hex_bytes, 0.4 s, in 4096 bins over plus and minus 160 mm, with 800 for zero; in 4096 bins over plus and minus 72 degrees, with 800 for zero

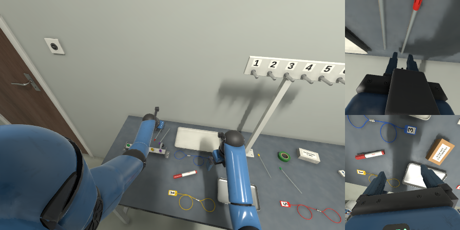R 223 713 375, -5 100 5, 97 3 24, 94. L -80 816 725, 22 81 54, -92 0 38, 28. Base. Head 28 44. Camera 855, 0 70 71, 100 0 0

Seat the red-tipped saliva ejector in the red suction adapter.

80080080080080080000084F7F68EE8017F97FDC35800800800800800
